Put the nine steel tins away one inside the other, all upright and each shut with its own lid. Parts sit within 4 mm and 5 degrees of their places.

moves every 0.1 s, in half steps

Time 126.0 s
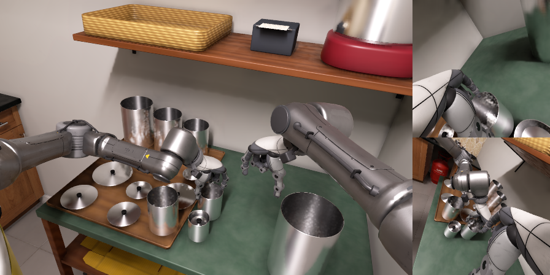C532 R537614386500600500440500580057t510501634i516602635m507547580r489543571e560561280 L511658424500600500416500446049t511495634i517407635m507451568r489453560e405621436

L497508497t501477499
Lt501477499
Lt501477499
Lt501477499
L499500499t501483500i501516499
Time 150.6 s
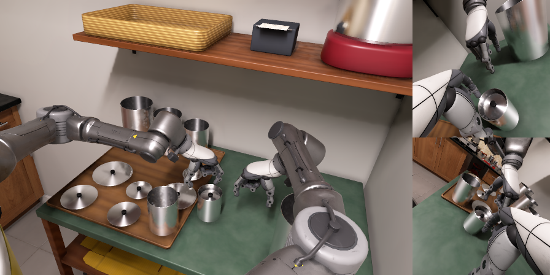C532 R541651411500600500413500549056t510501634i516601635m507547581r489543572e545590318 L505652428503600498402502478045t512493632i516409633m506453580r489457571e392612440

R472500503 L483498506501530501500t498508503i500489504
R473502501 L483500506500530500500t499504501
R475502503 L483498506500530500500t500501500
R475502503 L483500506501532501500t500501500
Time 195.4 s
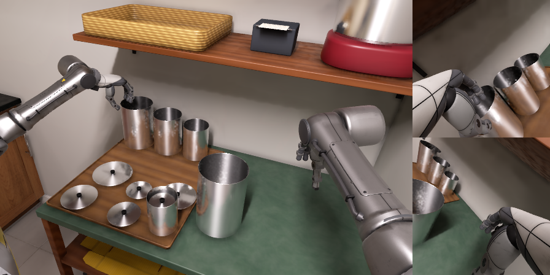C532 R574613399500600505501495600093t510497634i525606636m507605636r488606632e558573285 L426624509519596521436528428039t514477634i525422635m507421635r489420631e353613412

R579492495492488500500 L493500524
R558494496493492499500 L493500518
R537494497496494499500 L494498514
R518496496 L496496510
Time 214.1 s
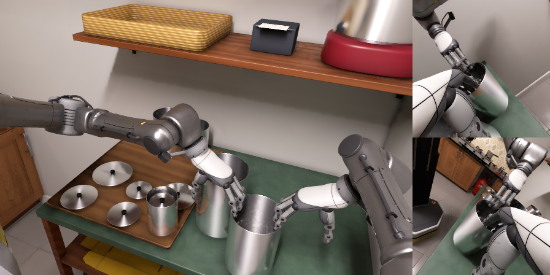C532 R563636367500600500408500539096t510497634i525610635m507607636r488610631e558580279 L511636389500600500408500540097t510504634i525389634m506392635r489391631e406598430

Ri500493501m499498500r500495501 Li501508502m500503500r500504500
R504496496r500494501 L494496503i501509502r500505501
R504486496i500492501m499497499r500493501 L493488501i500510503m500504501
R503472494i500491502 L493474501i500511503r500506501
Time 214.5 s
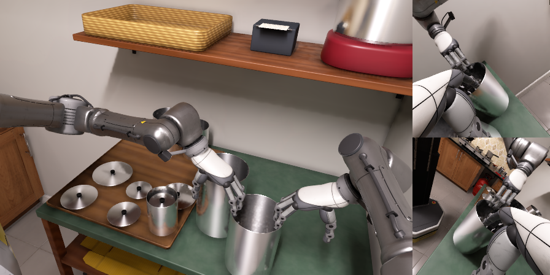C532 R563635367500600500408500539096t510497633i525610634m506608635r489610631e558579279 L511635389499600500408500540096t510503634i525389634m506392635r489391631e407598430

R503450494i500490502m500496500r500492501 L494450500i500512503
R504430496r500491501 L494430500i500513502m500504500r499507501
R504412496i500489502r500491501 L494416500i500513502
R504404496i500488502m500496500r500490501 L493408501i500514502m500504500
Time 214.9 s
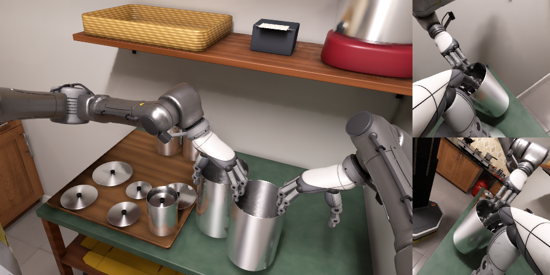C532 R563621367500600500408500539095t510497633i525609634m506607635r489609631e560574278 L511621389500600500408500540094t510503634i525392635m506394635r489393631e409591433

R504402496e511448509 L493404501r499506501
R504402496i500488502m500496500r499490501 L493402501i501514502
R506400494i499487503m500496501r499490501 L494402500r499506500
R506400494 L494402500i501514502
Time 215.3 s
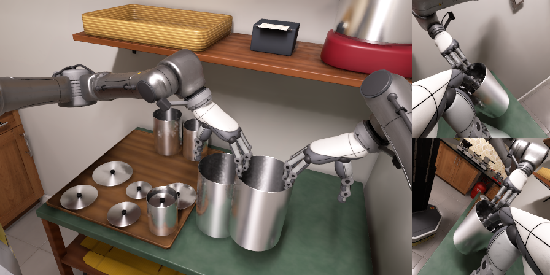C532 R563601367501600500408500539094t510497633i525608635m506606635r489608631e562564278 L512602389500600500408500540094t510504634i525393635m506395636r489393631e413580437

R504400496i500487503r499490501 L493402501r500506500
R503402497i500487502r499490501 L491404503i500514502m501503500
R499414504i500487502e498450521 L486414511i500515502r499506501
R493430518r499490501 L479430524
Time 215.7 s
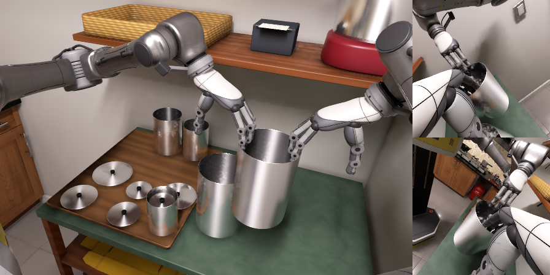C532 R562583369500600500408500539093t510497633i524606636m506605636r489607631e562554281 L511584390500600500408500540093t510504634i525393635m507395635r489393631e416568439

R480456542 L466458548m500502499
R468478565500500500500r499490502 L454480570500498500500i500516502
R460492579i500487502 L447494583r499506501
R460496582m500498499 L444498586
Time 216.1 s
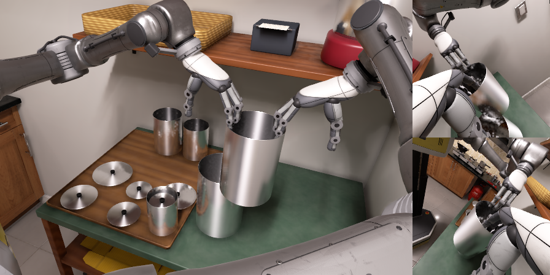C532 R554580383500600499408500538092t510497633i524606636m506604636r489606632e559550293 L504580404500600500408500539093t510504634i525393635m507395635r489394631e406564442

R460496579 L446496584m499501501r499506502
R461496575501500499500m501499499 L447496580501498501500i501517503
R466494568i501488501m501499500e457480576 L451496573e465492501
R471496559r500491500e460480568 L457496565e449488502
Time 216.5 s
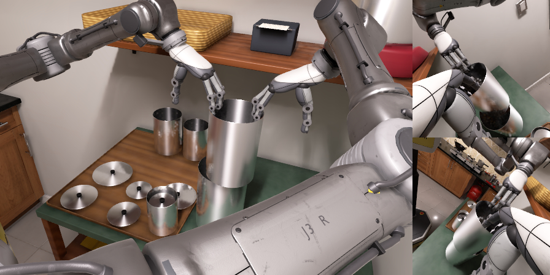C532 R546580400500600499407500537092t510497633i525605635m507604635r489606632e551548310 L495580420499600500408499538093t510504634i525394636m506395635r489394632e393562443

R481496541m500500501 L466496548
R490496524 L474496531r499505500
R501496507r499491501 L484496513
L491496503i501517502m501500500
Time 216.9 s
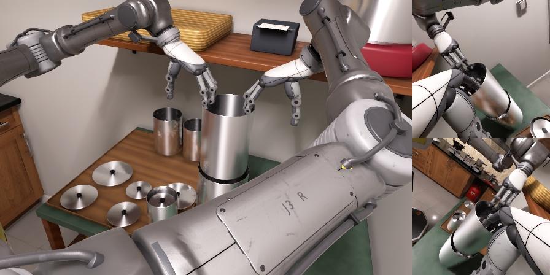C532 R542580406500600499407500537093t510497633i525606635m507605636r489607631e546546317 L491580426500600500408500538093t510504634i525394636m506395636r489394632e388560443

Lm501500500
Ri500487502m499500500 Li501517501
Rr498490501 Lm499500500
R507498493 L492500500i500517501m499499500r500504500
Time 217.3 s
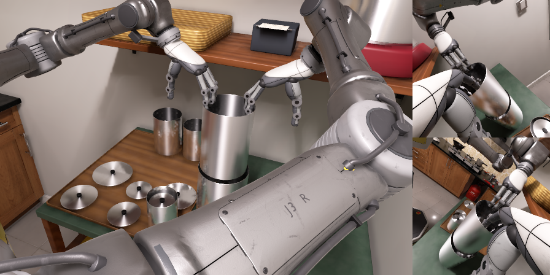C532 R543580406500600500407500537093t510497633i525606635m506606636r489607631e546546317 L491580426499600500408499538093t510504634i525394635m507395635r489394632e387560443

R509506492 L494508500
R511520492 L496520499
R511538492 L496536499
R510552493 L496552499500500500500i500518502r499505500
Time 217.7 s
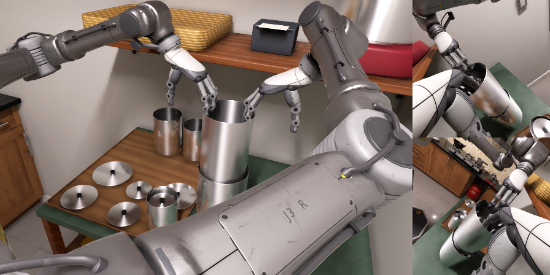C532 R543586406500600500407500537093t510497633i525606635m506606636r489607631e546549316 L492586426500600500407500538093t510504634i525394635m506394635r489394631e387563443

R509564492 L493566499
R509570492i500486502 L493574499
R509574492e496538501 L492576500i500518503r499504501
R509576492e494536503 L493576499
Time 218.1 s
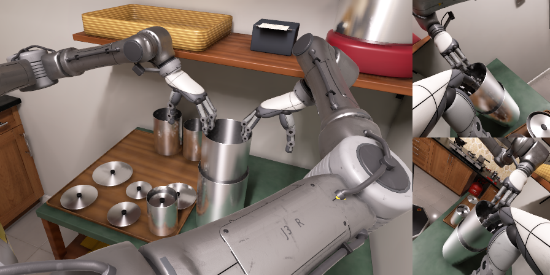C532 R543601406500600499407500537093t510497633i525606635m506606636r489607631e546557316 L492601426499600500407500538094t510504634i525393635m506394635r489394631e385570441

R509574492e493534504 L493576499
R509576492r498490501 L493576499i500519502
R509574492 L492576500
R509576492 L492576500
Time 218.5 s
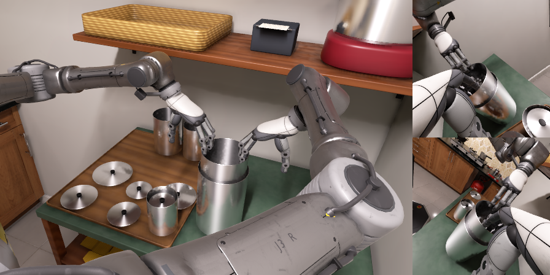C532 R543617406500600500407500537093t510497633i525606635m506606636r488606631e545566315 L492617426499600500407500538093t510504634i525394635m506394635r489394631e383579439

R510572493 L493576499
R509568492 L492570500
R509554492 L492556500
R509540492r499489501 L492542500
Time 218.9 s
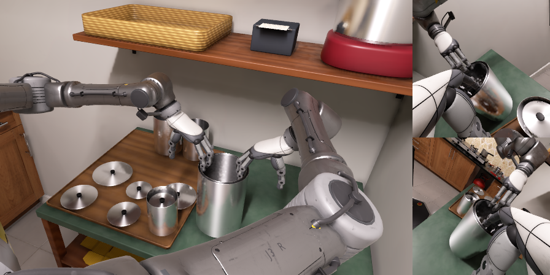C532 R543631406500600500407500537093t510497633i525606635m506606636r488606631e542573316 L492631426499600500407500538093t510504634i525394636m506394635r489394631e382586436

R510524490 L493526499i501519502
R510516490 L493516499r499503501
R511510492 L493510499
R510506493r499490501 L492508500
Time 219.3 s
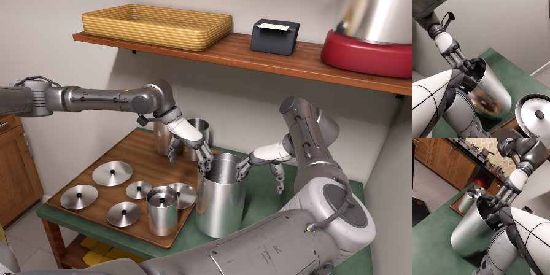C532 R543635406500600500407500537093t510497633i525606635m506606636r489606631e541575317 L492635426500600500407500538093t510504634i525394636m506394635r489394632e382589435

R510500493 L492506500
Lr499503500
Li500519501
hold
R510498493t500498500i500488502m500502499r499491501 L494500500t500503500i500515503m500497500r499499500
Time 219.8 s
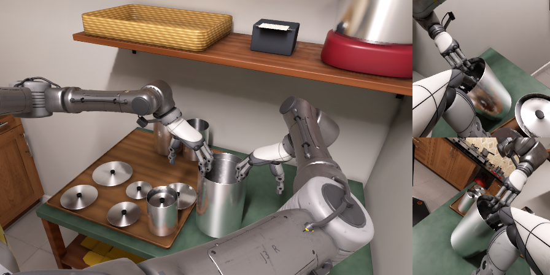C532 R543635406500600500407500537093t510497633i525606635m506606636r489606631e541575317 L492635426500600500407500538093t510504634i525395635m506394635r489394631e382589435

R506498494t499495500i500491503m500505500r499494502 L496500499t499506500i500511504m500494500r499495500
R501498496t499494500i500494503m500507500r499498502 L500500497t499506499m500494500r499494500
R497500497i500494502r499500502 L504500496i500511503r500495500
R497500497i500495501r499501501 L504504496i500510502
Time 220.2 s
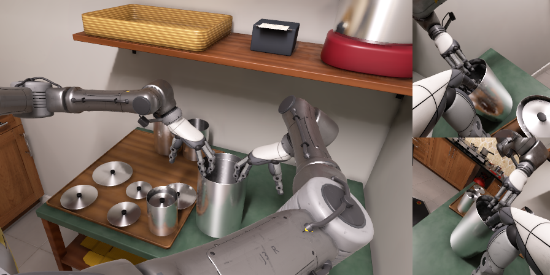C532 R542634406500600500407500538103t509490633i525606637m506612635r488606633e541575317 L493634426500600500407500538102t509510633i525396637m506388636r488388631e383589435

R500502497i500496501r499503500 Li500506501
Ri500499500r501506498 Li500503501
Ri501500500 Li500501500
Ri500501500r501504499 Li500499500
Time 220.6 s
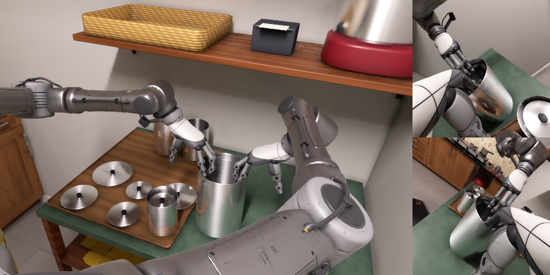C532 R542634406500600500408500538103t509490633i525607637m506613635r489612632e540575317 L494635426500600500407501538102t509511633i525396637m506388636r488387631e384589435

Ri500502500 Li500498499
Ri500502499 Li500497499
R499496496i500502500 L497500497i500497499
R499488496 L497490497i500496499
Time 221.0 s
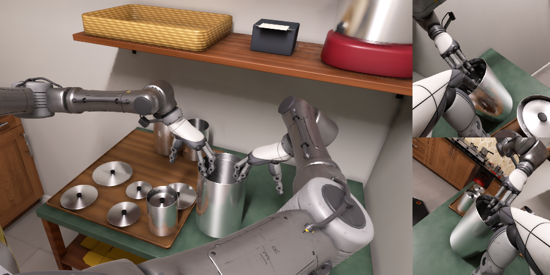C532 R543634406500600500408500538104t509490633i525610636m506613635r489613632e541575317 L493635426500600500407500538104t509511633i525393637m506388636r488387631e383589435

R499478496i500502499 L497480497i500495499
R499470496i500503499 L497472497i500495498
R500466494e503478503 L497466497
R500456494e506472506 L497456497
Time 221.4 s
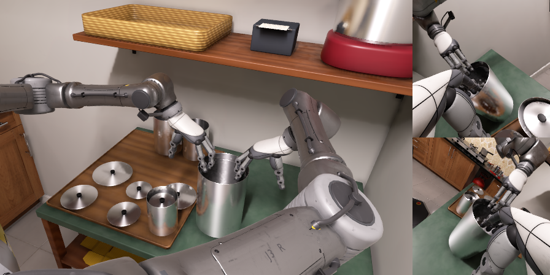C532 R543629406500600500408500538104t509490633i525613635m506613635r489613632e542573316 L493629426500600500407500538104t509511633i524392636m506388636r488387631e383587436

R501450493 L499452496
R500458494 L497458497
R501472496 L499472499
L500486497
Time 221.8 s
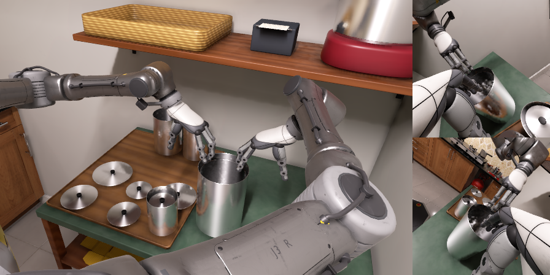C532 R543621406500600500408500538104t509490633i525613635m506613635r489613632e544569315 L492622426500600500407500538104t509511633i524393636m506388636r488387631e383583438

R499494496 L500494497
hold
R500498494
hold
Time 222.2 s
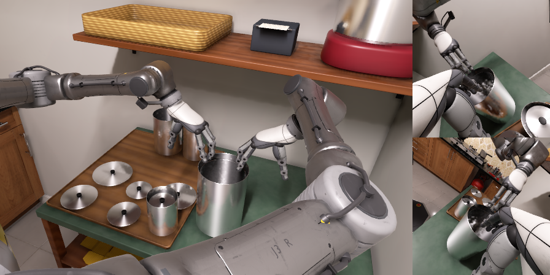C532 R543621406500600500408500538104t509490633i525613635m506613635r489613632e544569315 L493622426499600500408500538104t509511633i524393636m506388636r488387631e383582438

hold
R499498493 L500500494
L501500493
hold
hold
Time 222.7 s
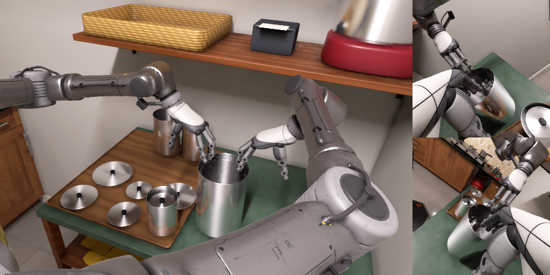C532 R543621405500600500408500538104t509490633i525613635m506613635r489613632e545569315 L493622426499600500407500538104t509511633i524393636m506388636r488387631e384583438

hold
R509488494 L493498510500494497500t501495501i500497499m500502500r501502500
R520474492 L487500524501488496500t501491501i500501499m500506500r501506500
R530460490 L479504541501480496500t502489501i500504499m500509500r500509500
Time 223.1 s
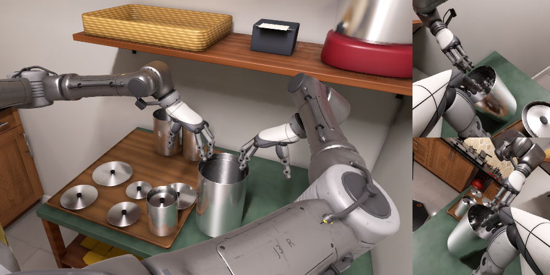C532 R545619405500600500408500538104t509490633i525613635m506613635r489613632e545568315 L492622428501600500406501534097t509505634i524394637m506390636r489390631e381583438

R537452489 L473506555503474494500t502490500i501505499m500510500r500510500
R537452489 L466506565503470492500t502490500i501504498m500510500r500510500
R531458489 L466506570503468492500t502490500i500505499m500510500r500510500
R523470492 L464508572503466492500t502490500i500507500m500511500r500510500
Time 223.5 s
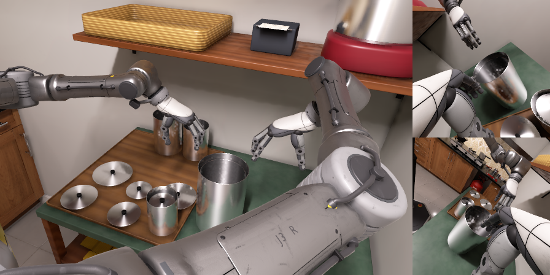C532 R553610404500600500408500538104t509490633i525613635m506613635r489613632e545561316 L486624442506600502401505514074t512492634i525401635m506403636r489403631e371583436

R516480493 L466508573503466492500t502489500i500510500m500511500r500510500
R507490493 L464508572503466492500t502490500i500511500m500511500r500511500
R501496493500500500500 L466506570503466492500t501492500i500511500m500510500r500511500
L466508570504466490500t500498500i500510500m500505500r500505500
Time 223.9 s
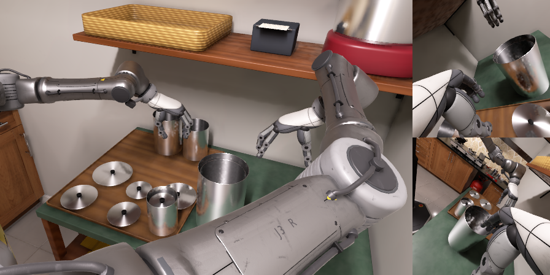C532 R555608403500600500408500538104t509490633i525613635m506613635r489613632e545559317 L479626458511599505401512490047t514480634i525414636m506418636r489417631e362584433

L466508570506466492500t500498500i500505500m500504500r500504500
L464508572504466493500t500501500i500501500m500501500
L466506570503466492500t500493499i500504499m500504499
R499498496 L467508572503466492500t500499500i500502500m500501500
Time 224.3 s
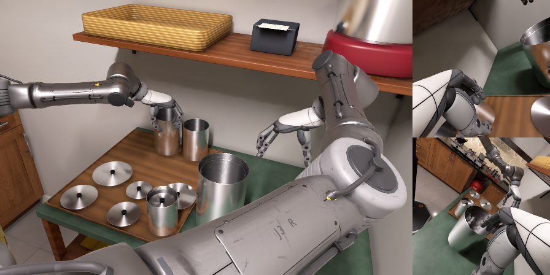C532 R555608403500600500408500538104t509490633i525613635m506613635r489613632e545559317 L472627474515598510408518466041t514478634i525420635m506421635r489421631e358588430

L467508572504464493500t500498500i500502500m500501500
L467508572504464493500t500502500m500499500
L467508569504466490500t500501500
L468506568504468490500
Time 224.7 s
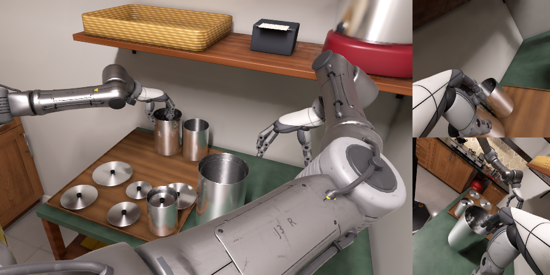C532 R555608403500600500408500538104t509490633i525613635m506613635r489613632e545559318 L465629490518597515420524445039t514477634i525422635m506422635r489421631e357593427

L470508563504468493500
L476504555503472494500
L480504542503478494500
L487500530503484497500
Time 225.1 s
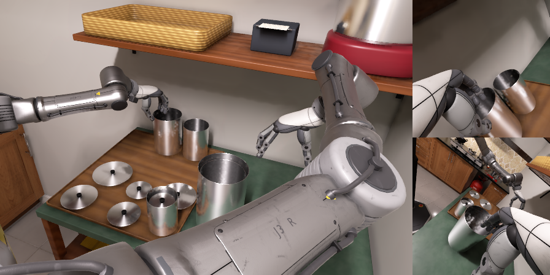C532 R555608403500600500408500538104t509490633i525613635m506613635r489613632e545559317 L459631503520596520434528431039t514477634i525422635m506422635r489421631e359599425

L491500517501490499500
L496496507
L499498499503498500500
hold
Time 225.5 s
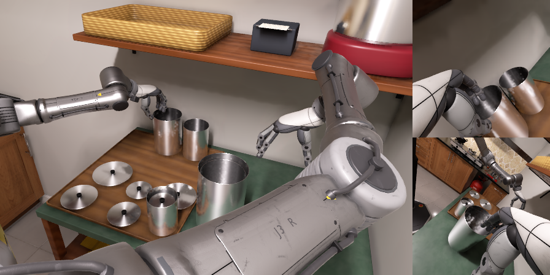C532 R555608403500600500408500538104t509490633i525613635m506613635r489613632e545559317 L458631505519596522437529428039t514477634i525422635m506422635r489421631e360600425

hold
L500512497t500499500i500502500m500501500r500502500
L500528497t501496500i500505500m500505500r500506500
L500542497t501492500i500508500m500508500r500509500
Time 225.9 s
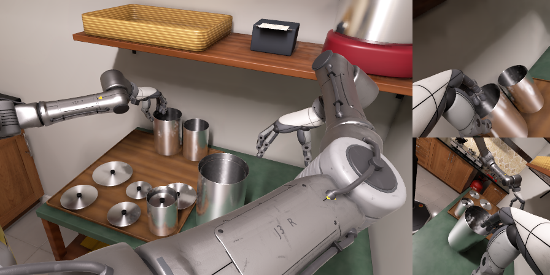C532 R555608403500600500408500538104t509490633i525613635m506613635r489613632e545559317 L458634505519596522437529428036t514476634i525424635m506423635r489424631e361602424

L500548497500500500500t502490500i500505500m500510500r500505500
L500554497t500497500i500505500m500505500r500506500
L499552496t500498500i500504500m500504500
L499546496t500498500
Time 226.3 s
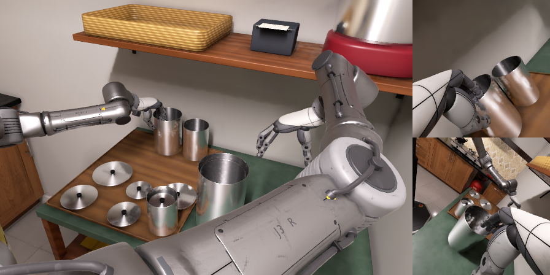C532 R555608403500600500408500538104t509490633i525613635m506613635r489613632e545559317 L458645505519596522437529428021t515469634i525431635m506432635r489432632e363607421

L500538497i500502500
L500526497i500502500
L500516497t500492498i499506498m500503499
Lt500501500i500501500m501500500
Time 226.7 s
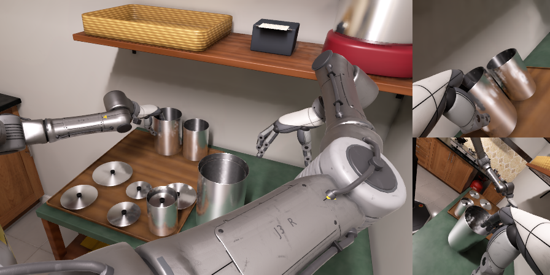C532 R555608403500600500408500538104t509490633i525613635m506613635r489613632e545559317 L458652506519596522437529428013t516465634i525435635m506434635r489433632e365610419

L499500496t500501501i500498501
hold
Lm500499500
hold
L500498497
Lt501496500i500505500m500503501r500504500
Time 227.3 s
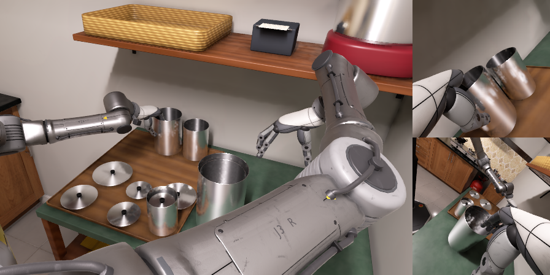C532 R555608403500600500408500538104t509490633i525613635m506613635r489613632e545559318 L458653506519596522437529428016t516465634i525434636m507433635r489433632e365610419

Lt501494500i500507499m500504500r500505500
Li500507499m500505500r500506500
Lt501495500i500500499m500506500r500500499
Lt501495500i500498500m500505500
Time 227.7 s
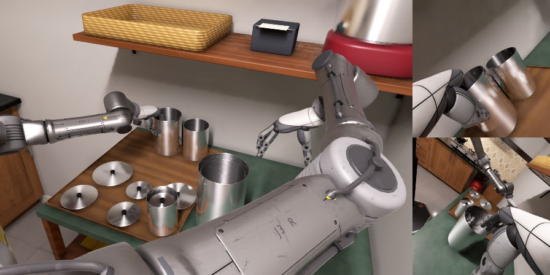C532 R555608403500600500408500538104t509490633i525613635m506613635r489613632e545559317 L458653506519596522437529428004t517459635i525439635m507440636r489437631e365610419

Lt500500499m500506500
L500496497t501493498i500503500m499501499
Lt502480492i499511496m499504497r500502499
Lt504469486i497517493m499507495r500503499
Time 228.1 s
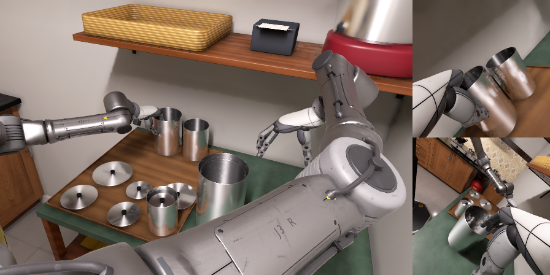C532 R555608403500600500408500538104t509490633i525613635m506613635r489613632e545559318 L458653505519596522437529428000t517457634i525440635m506442635r489436631e365610419

Lt503471485m500508495r500503499
Lt502478491i498511496m500506497
Lt502479491i499511495
Lt501479491
Lt501479491
Lt501479491
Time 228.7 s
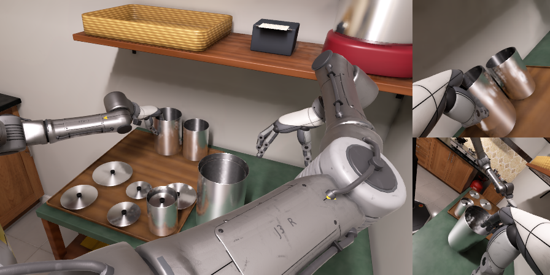C532 R555608403500600500408500538104t509490633i525613635m506613635r489613632e545559317 L458653506519596522437529428000t518456633i524440635m507442635r489436631e365610419

Lt501479491
Lt501479491
L500492497t501479491
Lt501479491
Lt501480491
Lt501479491
Lt501480491
L499490496t500480491i499511496
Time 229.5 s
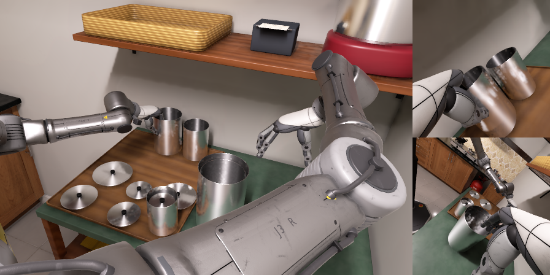C532 R555608403500600500408500538104t509490633i525613635m506613635r489613632e545559317 L458653506519596522437529428000t518456633i524440634m507442635r489436631e365610419

L499476496t500480491
L499460493t500479491
L497448483t501477490i498511495
L496440467t501474488i498513494m499507496r500503499
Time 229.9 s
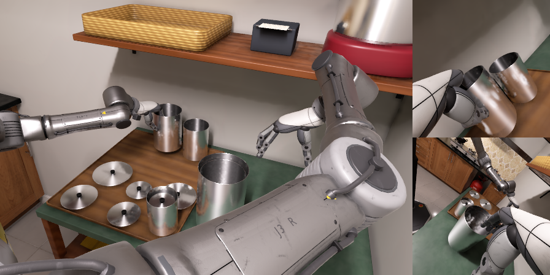C532 R555608404500600500408500538104t509490633i525613635m506613635r489613632e545559317 L458646505519596522437529428000t518456633i525441635m507442635r489436631e363608420

L496432448t502471486i497515493m499508495r500504499
L493424433t502470485i497516493m499509495
L493424425t502470485
L493422425t501470486r500503499
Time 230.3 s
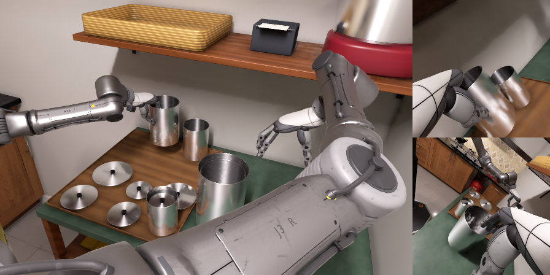C532 R555608403500600500408500538104t509490633i525613635m506613635r489613632e545559317 L457632493519596522437529428000t518455633i523440635m505443634r489438630e355605419

L495424424t501471486r500503499e472476503
L495422424t501471485i499517492
L495422424t501471485
L495422424t501471485r500503499
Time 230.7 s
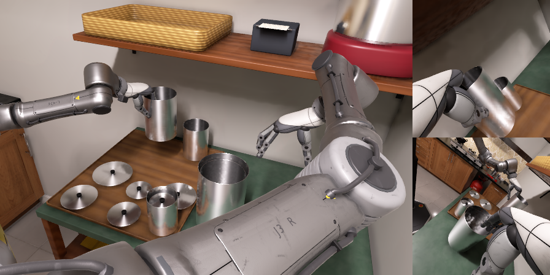C532 R555608403500600500408500538104t509490633i525613635m506613635r489613632e545559318 L456617478519596522437529428000t518455633i524440635m505443634r489438630e349600419

L498424421t500471486
L503424421t500471486
L515426421500504500500t500471486
L525430422500506500500t500471486
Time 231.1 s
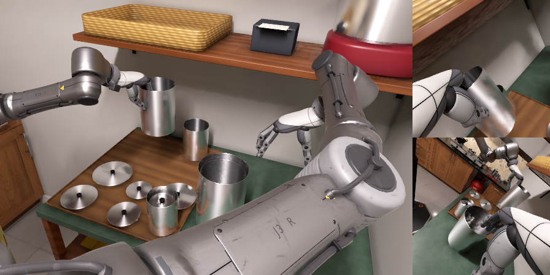C532 R555608403500600500408500538104t509490633i525613635m506613635r489613632e545559318 L456602462520596522437530428000t518455633i524440635m505443634r489438630e349596422

L536442428500512500500t500471486
L544452437500518500500t500471486
L543468449500518500500t500471486m501508496
L538478465500514500500t499471486
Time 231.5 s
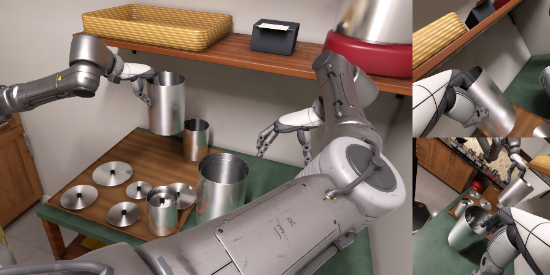C532 R555608403500600500408500538104t509490633i525613635m506613635r489613632e545559318 L464593449521596520430529435000t518455633i524440634m506443634r489438630e356592427

L537486469500512500500t499471486m500508496r500504498
L541486468501514499500t499471486
L553488454500518497500t499471486
L563490438500520497500t499471486
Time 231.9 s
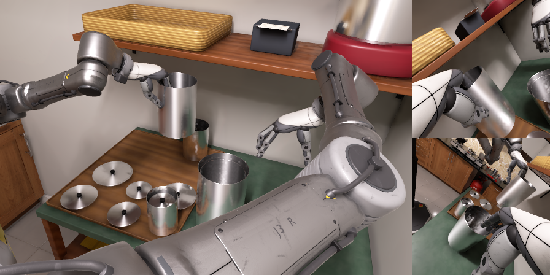C532 R555608403500600500408500538104t509490633i525613635m506613635r489613632e545559318 L473592443523596517423529442000t518456633i524440635m507443634r489438630e365592430

L567492423501518499500t499471486r500503499
L564494417501512499500t499471486
L559496411501508499500t499471486
L554498410t499471486
